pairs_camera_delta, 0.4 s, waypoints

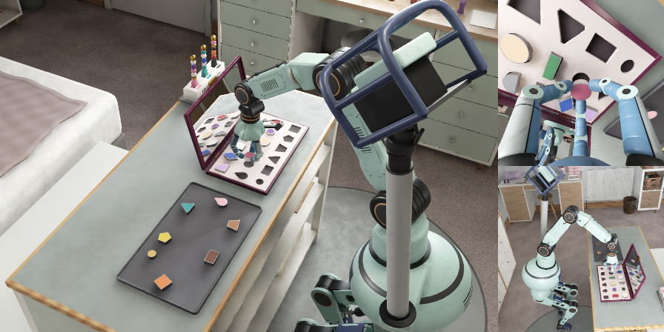R 0 -37 1805, -2 72 69, -44 61 -66, 28, tips 0 -22 146, 20 11 145, -19 11 145. Base. Camera 1272, 2 -72 -69

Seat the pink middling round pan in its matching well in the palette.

position x=+0 y=+6 z=+5 rotation rx=+0.1 ry=+0.0 rz=+0.0 grip=-15 thumb thumb_x=+0 thumb_y=+7 thumb_z=-3 index index_x=-10 index_y=-5 index_z=-4 middle middle_x=+10 middle_y=-6 middle_z=-5 | base forward=+0 left=+0 turn_left=+0.0
